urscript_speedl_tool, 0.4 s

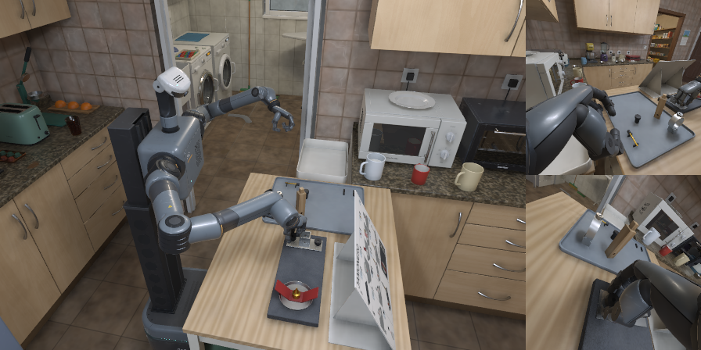R 107 947 977, 0 100 0, 51 0 86, 27, tips 17 24 124, 25 67 125, 6 69 125, -13 41 67. L 93 783 1502, -9 75 -65, -95 13 28, 12, tips 17 -26 108, 26 -66 109, 6 -44 74, -13 -40 66. Base. Camera 1005, 0 56 83, 100 0 0

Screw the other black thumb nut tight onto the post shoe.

speedl(in_tool([0.001, -0.002, 0.000, 0.00, 0.00, -0.24]), a=5) # right
rq_move(171) # right
set_thumb([-0.002, -0.002, -0.003]) # right
set_index([0.001, 0.006, -0.003]) # right
set_middle([0.000, 0.000, -0.002]) # right
set_ring([0.000, 0.000, 0.000]) # right
speedl(in_tool([0.000, 0.000, 0.000, 0.00, 0.00, 0.00]), a=5) # left
rq_move(222) # left
set_thumb([0.000, 0.000, 0.000]) # left
set_index([0.000, 0.000, 0.000]) # left
set_middle([0.000, 0.000, 0.000]) # left
set_ring([0.000, 0.000, 0.000]) # left
set_base([0.000, 0.000, 0.000])
